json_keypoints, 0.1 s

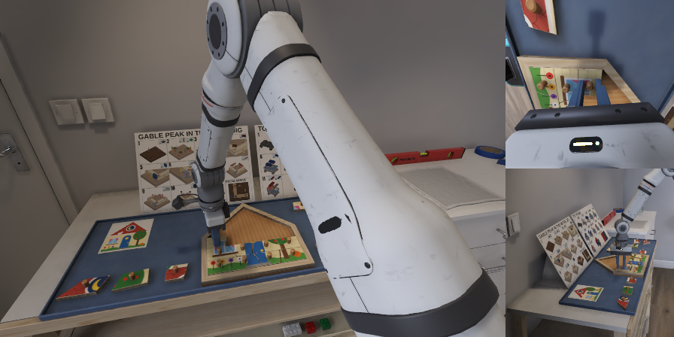R 557 185 41, 0 0 -100, 99 15 0, 21. Camera 22 165 548, 87 -15 -47, -17 -98 -1
{"arm": {"points": [556.5, 185.9, 160.9, 536.8, 182.5, 40.9, 577.0, 188.5, 41.0]}}

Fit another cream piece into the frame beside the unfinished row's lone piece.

{"arm": {"points": [556.3, 185.9, 163.0, 533.8, 182.0, 42.9, 579.9, 188.9, 43.1]}}
